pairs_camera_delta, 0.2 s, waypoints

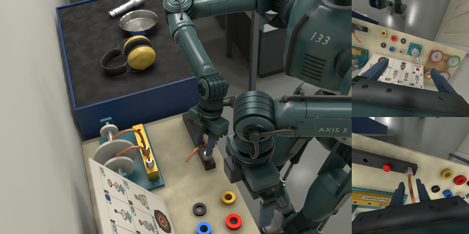R 81 90 1182, -8 80 60, 71 47 -53, 30. L 137 144 764, 10 69 71, 33 65 -68, 110. Base. Camera 997, -10 -69 -71

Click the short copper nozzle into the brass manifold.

R: position x=+1 y=+4 z=+5 rotation rx=-0.1 ry=+0.0 rz=+0.0 | L: position x=+0 y=+0 z=+0
